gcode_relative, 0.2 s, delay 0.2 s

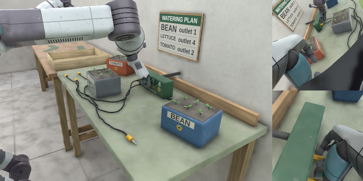R 837 -12 863, 35 28 -89, -10 -94 -34, 2, tips 21 42 131, 28 73 136, 9 56 78. L 639 621 1108, 1 0 -100, -49 87 0, 16, tips 25 -33 133, 25 -84 135, 8 -54 93. Base. Camera 226 -945 1306, 47 79 -40, 86 -51 0

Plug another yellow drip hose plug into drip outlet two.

T1 G91 G1 X-0.7 Y-0.4 Z1.0 A0.0 B0.0 C0.0 S4.8
T1 M100 (thumb) 0.1 -1.3 -0.1
T1 M100 (index) -0.4 1.3 0.5
T2 G91 G1 X0.0 Y0.0 Z0.0 A0.0 B0.0 C0.0 S16.0
